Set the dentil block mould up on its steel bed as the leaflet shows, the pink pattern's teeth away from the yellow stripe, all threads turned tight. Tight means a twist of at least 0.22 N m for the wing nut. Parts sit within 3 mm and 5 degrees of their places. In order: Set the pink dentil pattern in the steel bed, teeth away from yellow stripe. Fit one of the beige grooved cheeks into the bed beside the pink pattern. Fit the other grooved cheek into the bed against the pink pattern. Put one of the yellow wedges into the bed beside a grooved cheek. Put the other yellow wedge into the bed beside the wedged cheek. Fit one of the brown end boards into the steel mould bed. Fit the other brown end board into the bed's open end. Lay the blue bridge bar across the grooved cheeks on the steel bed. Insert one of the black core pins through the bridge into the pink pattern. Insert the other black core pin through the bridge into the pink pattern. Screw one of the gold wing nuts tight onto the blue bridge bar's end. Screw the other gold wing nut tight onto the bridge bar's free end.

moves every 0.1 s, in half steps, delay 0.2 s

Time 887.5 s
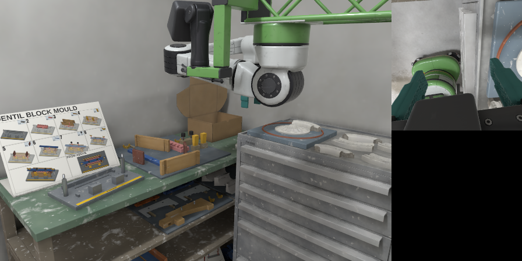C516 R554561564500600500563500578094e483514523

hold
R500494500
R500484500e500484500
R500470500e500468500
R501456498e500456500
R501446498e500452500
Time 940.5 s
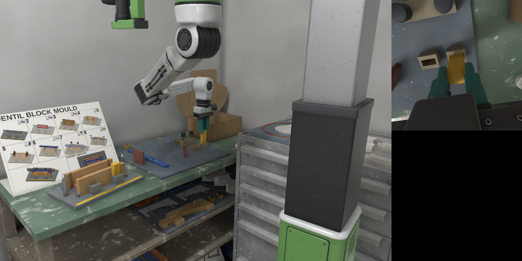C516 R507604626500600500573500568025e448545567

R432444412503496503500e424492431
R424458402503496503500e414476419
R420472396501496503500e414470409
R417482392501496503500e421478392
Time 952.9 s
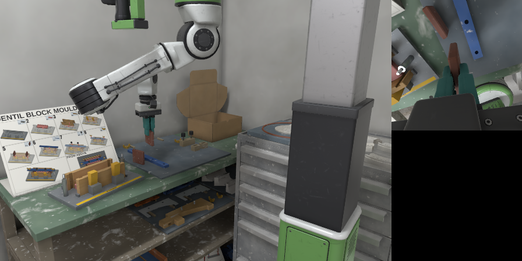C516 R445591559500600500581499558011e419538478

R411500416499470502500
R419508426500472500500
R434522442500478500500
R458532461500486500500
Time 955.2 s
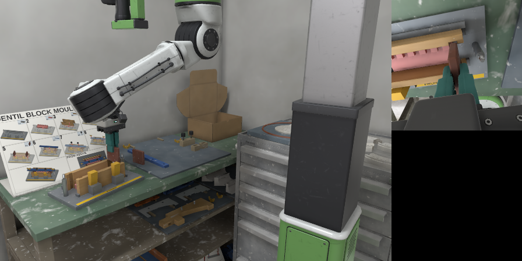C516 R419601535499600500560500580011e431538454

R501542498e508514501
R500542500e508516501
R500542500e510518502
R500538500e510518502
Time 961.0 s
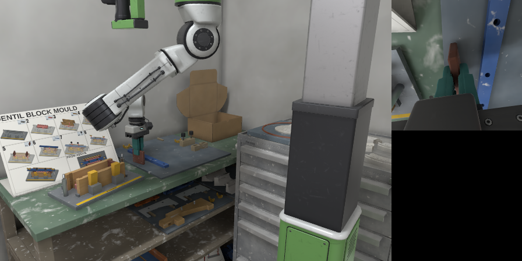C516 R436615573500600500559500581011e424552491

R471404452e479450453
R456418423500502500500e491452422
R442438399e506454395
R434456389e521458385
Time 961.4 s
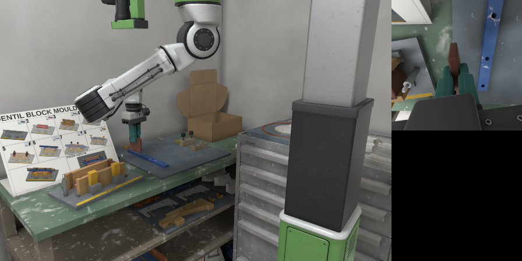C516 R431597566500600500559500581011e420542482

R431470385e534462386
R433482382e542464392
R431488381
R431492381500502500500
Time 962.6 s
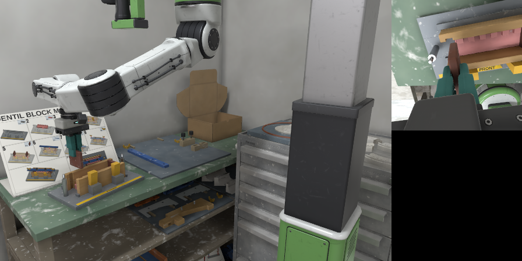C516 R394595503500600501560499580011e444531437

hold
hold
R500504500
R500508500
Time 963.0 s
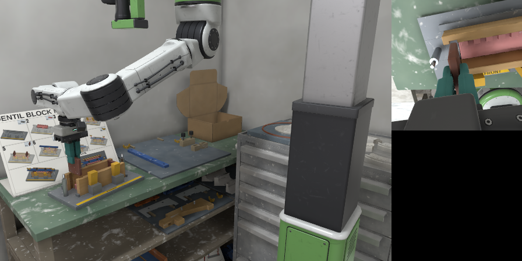C516 R394598503500600500560500580011e444532437

R500510500
R500512500
R502524501
R502536501
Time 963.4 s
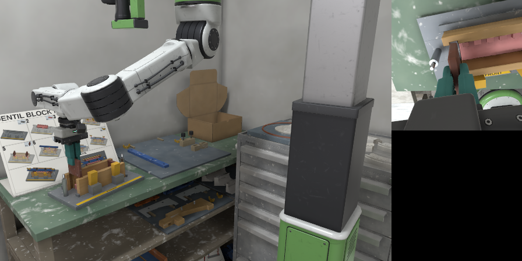C516 R394601502500600500560500580011e444533437

R500542500e499514508
R500542500
R500540500
R502540501
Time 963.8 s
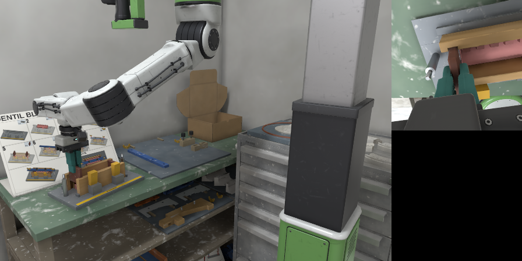C516 R394609503500600500560500580011e444536439

R500528500
R500512500
R500504500
hold
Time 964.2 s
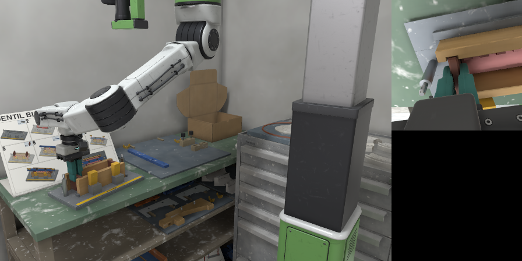C516 R394615503500600500560500580011e445539440

hold
R500500500500500500523
hold
hold
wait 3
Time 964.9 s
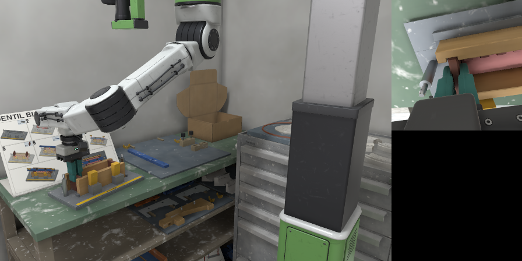C516 R394615503500600500560500580013e445539440

hold
hold
R502484501
R505456504
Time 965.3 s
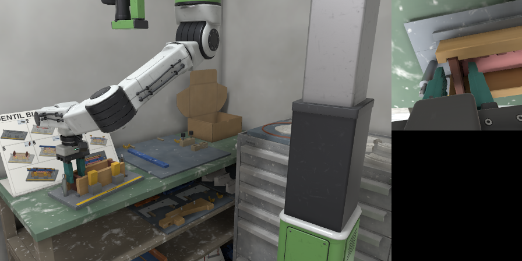C516 R394615503500600500560500580034e445539440

R516438527
R539438564500504500500
R559454592498506499500e463494529
R567470605498508499500e455504546
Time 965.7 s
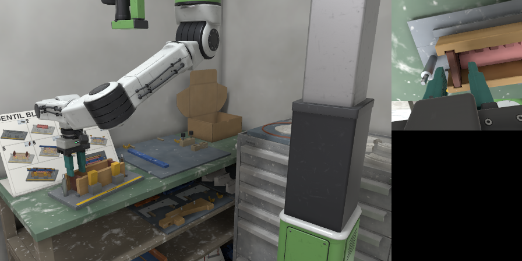C516 R396606507500600500560500580034e443536440

R571484611500508500500e454514558
R572492613500506500500e454524569
R573496612501506498500e453526580
R572498613501508498500
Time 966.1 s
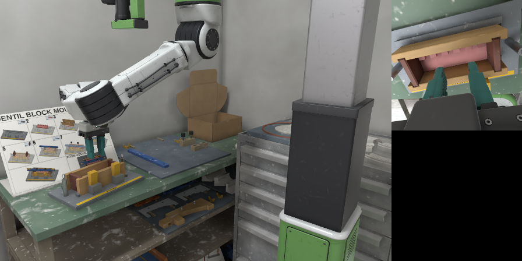C516 R410600529499600500564500577034e433539452

R572502613500508500500
R573506612500506500500
R571510611502506501500
R571516611502508501500e480528618
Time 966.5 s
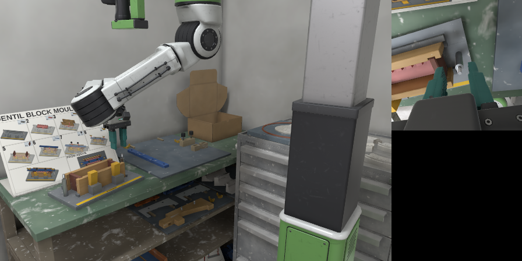C516 R425600552500600499568501573034e425545473

R569528606500508500500e489526616
R562538596500506500500e503528605
R548548574501504498500e513528578
R528552545
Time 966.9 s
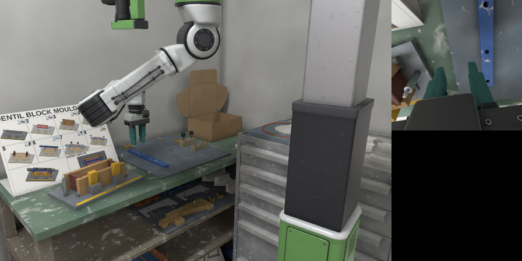C516 R440605575500600499572501570034e423551497

R512540521502502501500
R506520507
hold
hold
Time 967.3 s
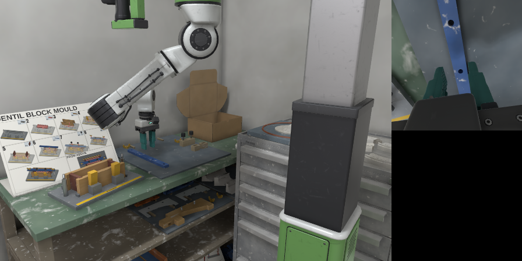C516 R445614583500600500573500568034e425555503

hold
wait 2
R498498499
hold
hold
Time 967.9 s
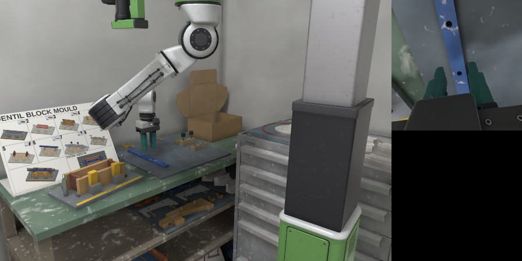C516 R445614583500600500573500568034e425555503

hold
R492516507500500500508
R485534518
R486546516
R493548510
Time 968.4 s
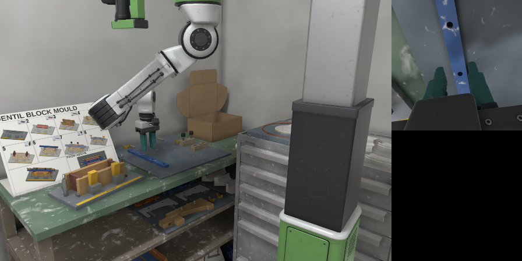C516 R444616584500600500573500568034e426556504

R498542504
R499530502
R500514500
hold
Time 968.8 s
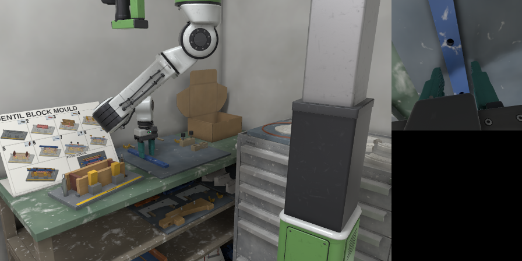C516 R442626586500600500573500568042e428559505

hold
R500500500500500500460
R500500500500500500460
R500498500500500500460
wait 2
R501500498500500500464
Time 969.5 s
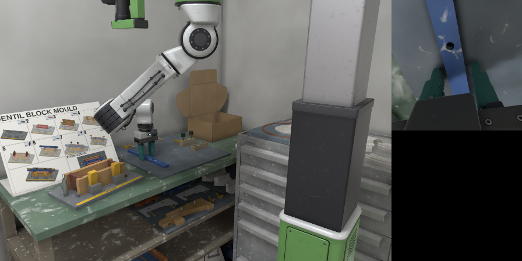C516 R442627586500600500573500568040e428559505

hold
hold
R500496500
R500480500
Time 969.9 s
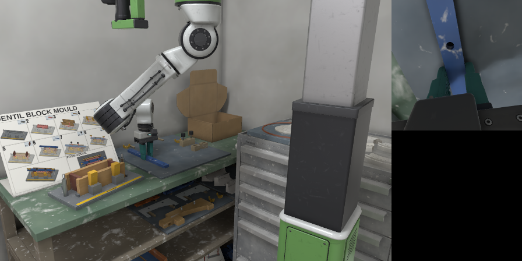C516 R442627586500600500573500568025e428559505

R499456497500504500500e481480498
R490428482500514500500e470462484
R480410462500528500500e464450464
R465414436500540500500e463442435
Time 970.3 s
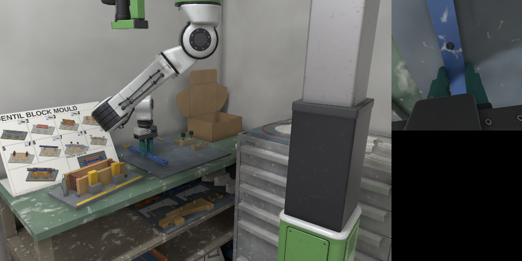C516 R442619585500600500576500565025e425555504

R455430414500552500500e469436414
R447448399498558499500e478434398
R444460396498560499500e489436392
R442472390498562499500e500436388
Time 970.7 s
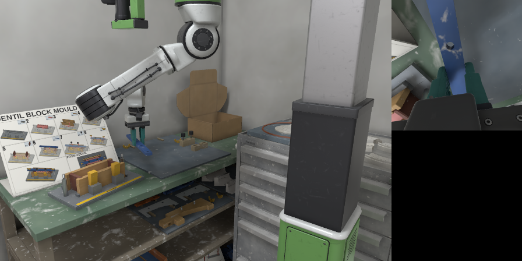C516 R433603569499600501594500535025e419542487

R442478390500562500500e511434389
R442484390500562500500
R442488390498564499500
R441494392498562499500
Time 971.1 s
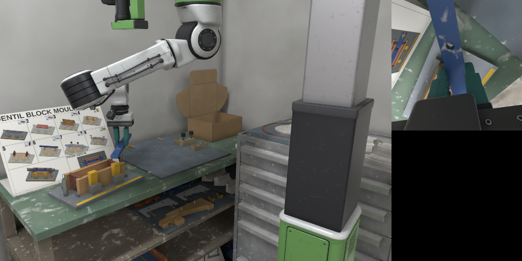C516 R421599546500600501600500490025e421529464

R444496396500560500500
R452504408500552500500
R459514425499542502500e529474454
R476524456499526502500e516492479
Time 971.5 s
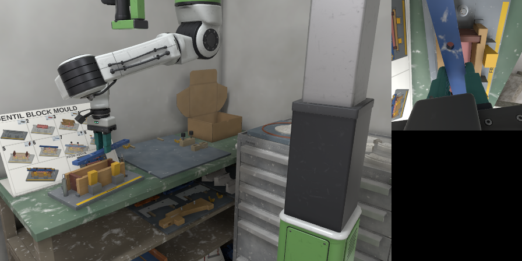C516 R409599525500600500586500450025e428519447

R492526483e507506494
R501516498500502500500e501508503
R499504502
hold
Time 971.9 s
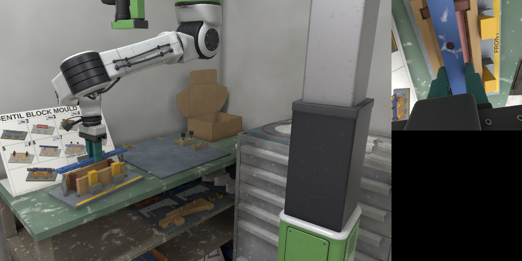C516 R406604519500600500580500440025e431519444

hold
R500498500500502500500
hold
hold
R502502501
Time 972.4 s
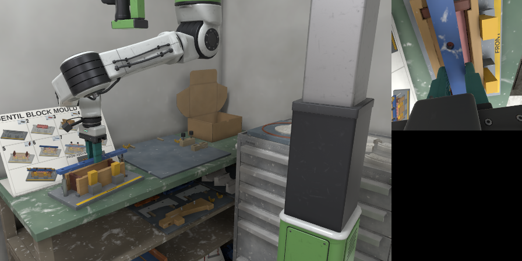C516 R406604519500600500580500439025e430519444

R502504501
R500508500
R500510500
R500518500
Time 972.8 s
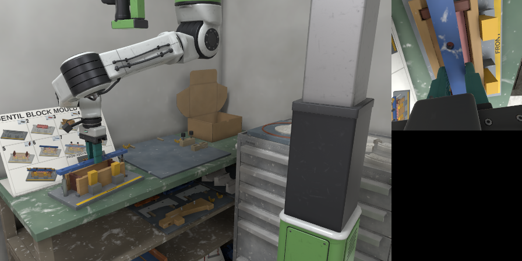C516 R406605519500600500580500439025e431520445

R500524500
R500520500
R502510501
hold
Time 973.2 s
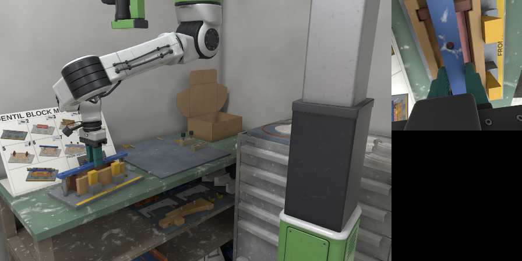C516 R406609519500600500580500439025e431523445

hold
hold
R500500500500500500515
hold
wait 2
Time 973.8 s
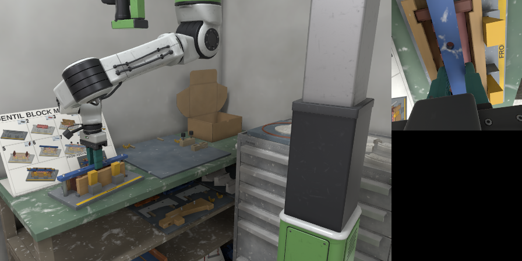C516 R406610519500600500580500439025e431523445

hold
hold
R503486503
R507460510
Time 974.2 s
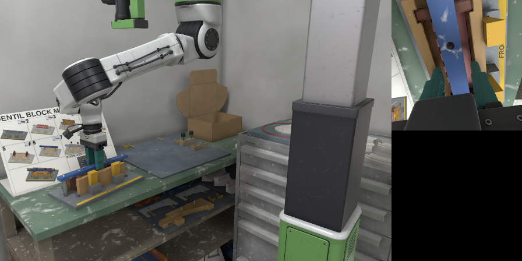C516 R406610519500600500580500439040e431523445

R524450535500496500500
R551464571498492499500
R571480600500490500500e453516571
R578492610500490500500e450526587
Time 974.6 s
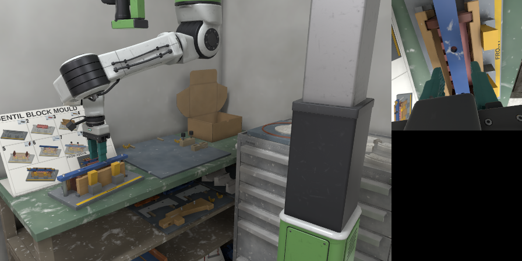C516 R411602527500600500581500442040e427521449

R580496610500490500500
R580498610500490500500
R580500610500490500500
R578500610500490500500
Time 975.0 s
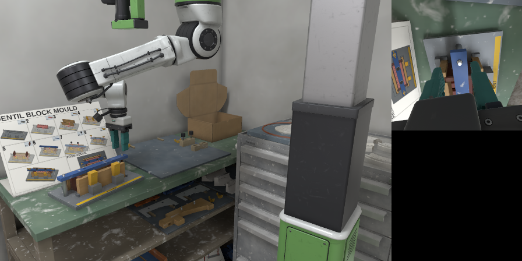C516 R428601550500600500585500448040e418528469

R580500610500490500500e482536632
R577498611500490500500e492532635
R577498611500492500500e502530637
R580500610502490501500e514528636
